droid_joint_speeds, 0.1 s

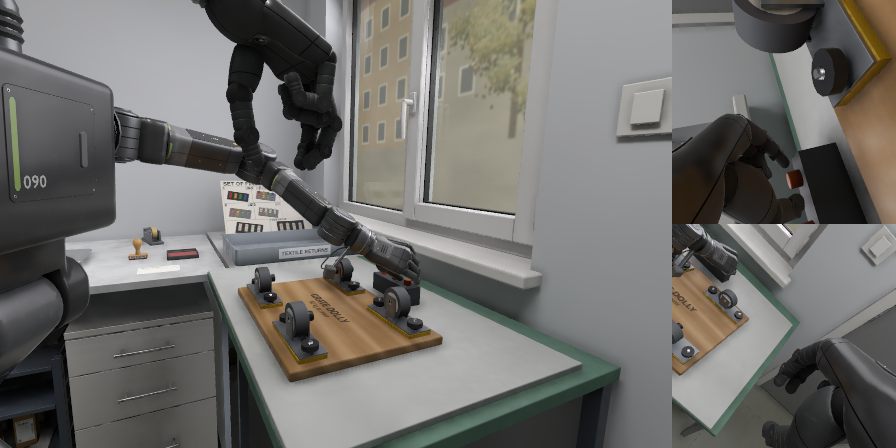R joints -23 133 42 121 112 -43 24, 416 -158 347, 0 0 -100, 82 58 0, 37, tips 15 21 124, 24 72 125, 6 73 125, -10 40 66, -22 39 59. L joints 83 48 -110 86 9 -39 34, 648 328 73, 53 58 -62, -74 68 0, 18, tips 15 -24 124, 15 -70 125, 6 -43 75, -10 -41 66, -21 -39 60. Torso joints 275. Base. Camera 467 -503 335, 1 99 -15, 100 0 2

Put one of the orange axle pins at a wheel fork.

[0.00, 0.00, 0.00, 0.00, 0.00, 0.00, 0.00, 0.62, 0.000, 0.000, 0.000, 0.000, 0.000, 0.000, 0.000, 0.000, 0.000, 0.000, 0.000, 0.000, 0.000, 0.000, 0.000, 0.00, 0.00, 0.00, 0.00, 0.00, 0.00, 0.00, 0.82, 0.000, 0.000, 0.000, 0.000, 0.000, 0.000, 0.000, 0.000, 0.000, 0.000, 0.000, 0.000, 0.000, 0.000, 0.000, 0.000, 0.000, 0.000, 0.00]
